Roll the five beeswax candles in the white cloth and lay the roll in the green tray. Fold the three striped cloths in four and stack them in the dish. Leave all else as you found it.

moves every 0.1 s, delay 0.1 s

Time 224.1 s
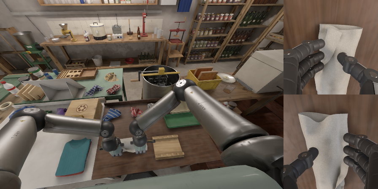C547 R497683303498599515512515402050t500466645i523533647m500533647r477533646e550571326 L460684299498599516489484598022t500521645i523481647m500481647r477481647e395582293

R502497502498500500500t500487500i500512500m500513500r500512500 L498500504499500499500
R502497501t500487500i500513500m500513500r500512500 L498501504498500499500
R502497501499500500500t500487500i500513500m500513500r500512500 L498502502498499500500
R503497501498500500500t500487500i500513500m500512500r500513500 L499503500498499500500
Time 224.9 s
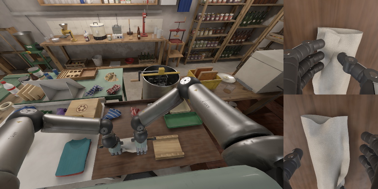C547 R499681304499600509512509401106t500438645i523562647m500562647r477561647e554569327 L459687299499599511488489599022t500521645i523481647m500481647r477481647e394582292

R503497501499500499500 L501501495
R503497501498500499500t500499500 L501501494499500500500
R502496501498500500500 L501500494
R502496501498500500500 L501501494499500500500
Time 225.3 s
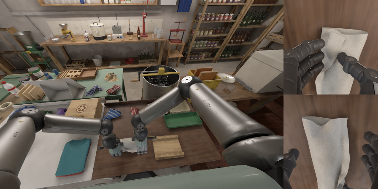C547 R499680305499600507512507401111t500434645i523563647m500563647r477564647e555568327 L459688297499600509488491599022t500521645i523481647m500481647r477481647e394583292

R502497501498500500500 L501502494
R502497501498500500500 L501502494
R502497501 L501502495
R502497501498500500500 L501502495499500500500
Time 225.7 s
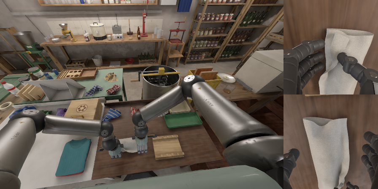C547 R500679306499600504512504401111t500435645i523563647m500563647r477564647e557567327 L459689295499600508488492599022t500521645i523481647m500481647r477481647e394584292

R503497500 L501502495
R503497501498500500500 L501502495
R502497501 L501502495499500500500
R502497501499500499500 L502503495
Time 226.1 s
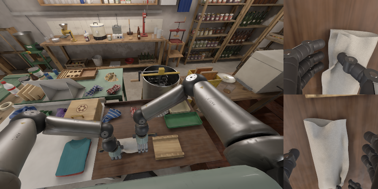C547 R501678307500600501512501401111t500435645i523563647m500563647r477564647e559566327 L459691293499600507488493599022t500521645i523481647m500481647r477481647e394585291

R502498502499500499500 L502503496499500499500
R501499503 L501503496
R501499503 L500503496499500500500
R501499502 L501503496
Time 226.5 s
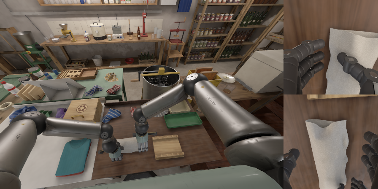C547 R501678308501600500512500401111t500435645i523563647m500563647r477564647e559565327 L460692292500600505488495599022t500521645i523481647m500481647r477481647e394586291

R502499502 L501503496499500500500
R502499503 L501504496498500500500
R501499503 L501503496
R501500502 L501502496499500500500
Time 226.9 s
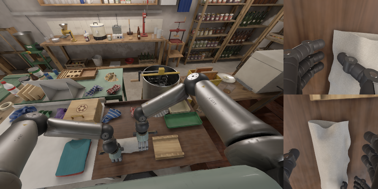C547 R501677309501600500512500401111t500435645i523563647m500563647r477564647e560565327 L460694290500600503488497599022t500521645i523481647m500481647r477481647e394587291

R501500502 L501503495499500500500
R501499502 L501503495499500500500
R501499502 L501502495499500500500
R501499502 L501502496499500500500
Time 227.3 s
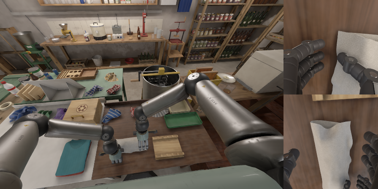C547 R502678311501600500512500401111t500435645i523563647m500563647r477564647e560564328 L460695289500600501488499599022t500521645i523481647m500481647r477481647e395588290

L501502497499500500500
R501499500
R501500500
hold
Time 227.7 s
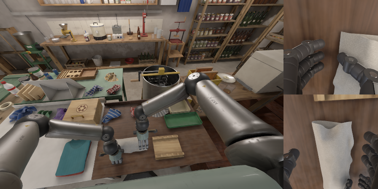C547 R502678311501600500512500401111t500435645i523563647m500563647r477564647e560564328 L460696288500600500488500599022t500521645i523481647m500481647r477481647e395588290

hold
hold
L500496498
R500499498 L500493498
R499500498 L499489497
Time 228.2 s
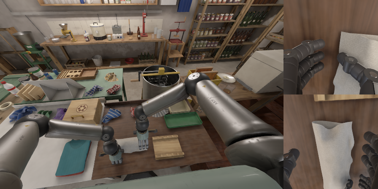C547 R502678311501600500512500401111t500435645i523563647m500563647r477564647e560564327 L460695288500600500488500599022t500521645i523481647m500481647r477481647e395588290

R498500498 L498486496
L497483496
R498500499 L495482497t500501500i500499500m500499500r500498500
R493501498 L490483499t500505500i500495500m500495500r500495500
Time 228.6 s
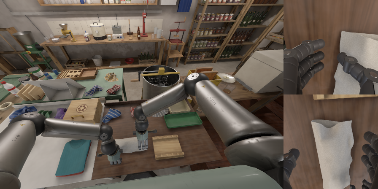C547 R501678311501600500512500401111t500435645i523563647m500563647r477564647e559565327 L459689287500600500488500599022t500521645i523481647m500481647r477481647e392584290

R489501497 L486487501t500506500i500494500m500494500r500494500
R487501497 L483490503
R486501497 L482491504
R487502497 L482491504e484486491
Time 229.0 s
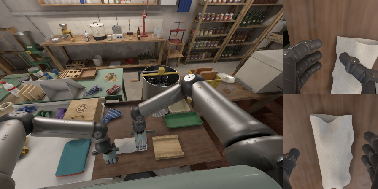C547 R496679310501600500512500401111t500435645i523563647m500563647r477564647e554566327 L452684287500600500488500599032t500526645i523476647m500476647r477476647e385579286

R488502498 L483491504e485486491
R488501498 L483492503e485488489
R487501498 L483492504
R488501498 L483492504
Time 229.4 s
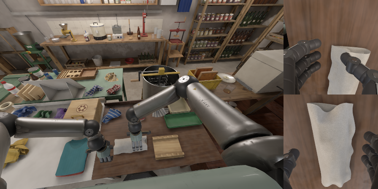C547 R490679309501600500512500401111t500435645i523563647m500563647r477564647e548568326 L444680289500600500488500599033t500526645i523475647m500475647r477475647e378573281

R488501498e487500498 L483491504
R488502497 L483491504
R487502497 L483492504
R489501498 L484492504
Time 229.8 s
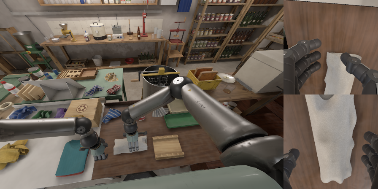C547 R484681309501600500512500401111t500435645i523563647m500563647r477564647e543569325 L436676292500600500488500599034t500526645i523475647m500475647r477475647e373569275

R491500498 L487493503
R494500498 L491495501
R496500499 L494496501
hold
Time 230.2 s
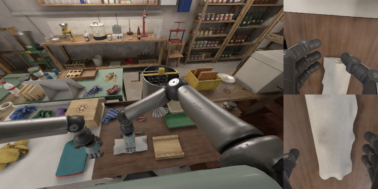C547 R480681308501600500512500401111t500435645i523563647m500563647r477564647e540570324 L431674293500600500488500599034t500526645i523475647m500475647r477475647e370567271

hold
hold
R501501499t500504500i500498500m500498500r500497500 L501499499
R501502499t500506500i500497500m500496500r500496500
R501504500t500505500r500496500
